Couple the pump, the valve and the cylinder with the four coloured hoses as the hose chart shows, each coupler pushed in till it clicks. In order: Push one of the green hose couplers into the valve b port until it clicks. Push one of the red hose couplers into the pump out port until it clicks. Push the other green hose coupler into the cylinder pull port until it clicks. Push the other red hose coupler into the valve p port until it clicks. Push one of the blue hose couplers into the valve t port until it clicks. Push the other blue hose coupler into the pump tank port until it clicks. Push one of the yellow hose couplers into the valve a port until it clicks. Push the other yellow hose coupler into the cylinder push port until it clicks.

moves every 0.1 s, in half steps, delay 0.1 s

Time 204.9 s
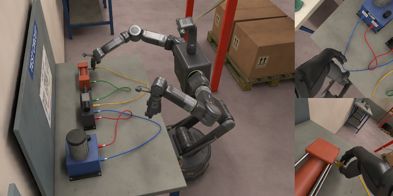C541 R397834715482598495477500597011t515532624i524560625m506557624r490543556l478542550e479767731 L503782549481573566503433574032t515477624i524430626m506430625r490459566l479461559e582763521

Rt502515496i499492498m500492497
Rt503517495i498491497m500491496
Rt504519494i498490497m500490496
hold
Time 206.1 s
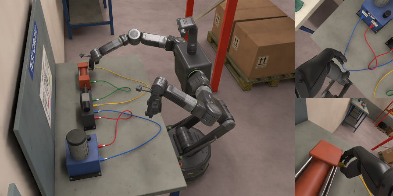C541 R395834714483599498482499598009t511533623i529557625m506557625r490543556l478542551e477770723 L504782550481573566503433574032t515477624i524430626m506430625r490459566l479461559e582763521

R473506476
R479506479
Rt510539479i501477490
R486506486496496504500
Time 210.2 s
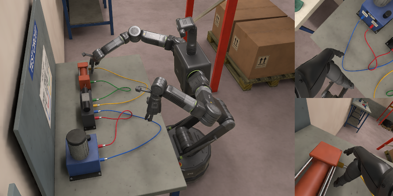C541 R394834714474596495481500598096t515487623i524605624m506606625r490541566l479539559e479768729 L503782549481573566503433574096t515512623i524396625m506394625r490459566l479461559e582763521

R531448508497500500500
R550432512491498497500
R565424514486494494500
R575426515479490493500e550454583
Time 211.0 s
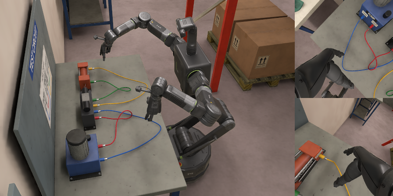C541 R420808717483594470472524593096t515487623i524605624m506606625r490541566l479539559e495754756 L503782550481573566503433574096t515512623i524396625m506394625r490459566l479461559e582764521

R595442515466484483500
R593442513467484485500
R592442515469484483500e564512555
R591444513472486483500e558516546
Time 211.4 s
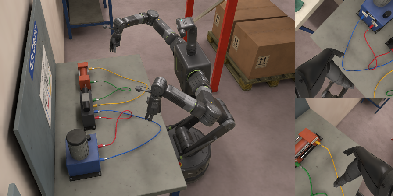C541 R441796720497585448466548581096t515487623i524605624m506606625r490541566l479539559e509757772 L503782550481573566503433574096t515512623i524396625m506394625r490459566l479461559e582764521

R585448510474488486500e548520536
R575454509480490489500
R562460508486492492500
R548470505491494494500
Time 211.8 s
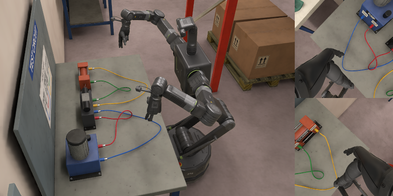C541 R458785721508575435465563569096t515487623i524605624m506606625r490541566l479539559e520760780 L503782550481573566503433574096t515512623i524396625m506394625r490459566l479461559e582763521

R531480503494496494500
hold
hold
R497500500500500500500
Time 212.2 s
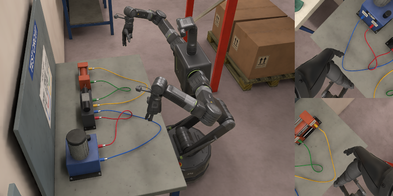C541 R464782722512573432465567566096t515487623i524605624m506606625r490541566l479539559e523762783 L503782550481573566503433574096t515512623i524396625m506394625r490459566l479461559e582763521

hold
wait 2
L503498500
hold
hold
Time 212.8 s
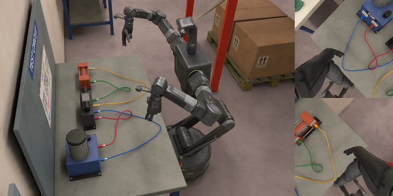C541 R463782722512573432465567566096t515487623i524605624m506606625r490541566l479539559e523762782 L503782550481573566503433574096t515512623i524396625m506394625r490459566l479461559e582763521

hold
hold
hold
hold
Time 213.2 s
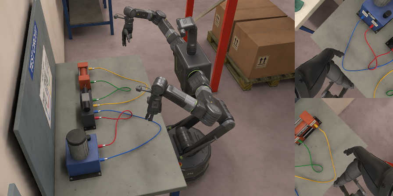C541 R463782722512573432465567566096t515487623i524605624m506606625r490541566l479539559e523762782 L503782550481573566503433574096t515512623i524396625m506394625r490459566l479461559e582764521

hold
hold
hold
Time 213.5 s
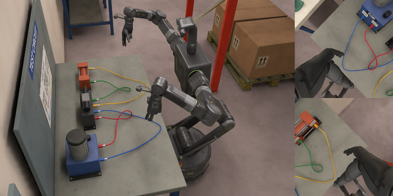C541 R463782722512573432465567566096t515487623i524605624m506606625r490541566l479539559e523762782 L503782550481573566503433574096t515512623i524396625m506394625r490459566l479461559e582764521

hold
hold
hold
hold
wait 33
done
